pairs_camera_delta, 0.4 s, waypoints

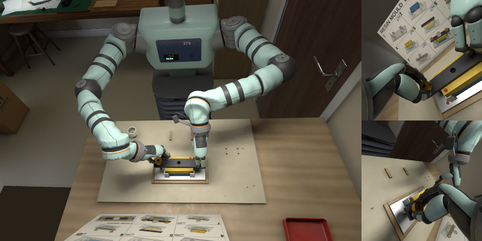R -81 140 772, 6 59 81, 96 -27 12, 20, tips 13 23 104, 20 56 105, 5 56 105. L 64 136 763, 7 58 81, -11 -80 59, 20, tips 13 -24 104, 19 -57 105, 5 -56 105. Base. Camera 1683, -7 -59 -81

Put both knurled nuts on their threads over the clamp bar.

R: position x=+0 y=+0 z=+1 rotation rx=+2.9 ry=+22.9 rz=+31.8 grip=-15 thumb thumb_x=+3 thumb_y=+26 thumb_z=-10 index index_x=-2 index_y=-13 index_z=-4 middle middle_x=-1 middle_y=-11 middle_z=-4 | L: position x=+0 y=+1 z=+1 rotation rx=+3.1 ry=+22.7 rz=+31.6 grip=-15 thumb thumb_x=+2 thumb_y=-23 thumb_z=-8 index index_x=-2 index_y=+12 index_z=-4 middle middle_x=+0 middle_y=+11 middle_z=-4 | base forward=+0 left=+0 turn_left=+0.0
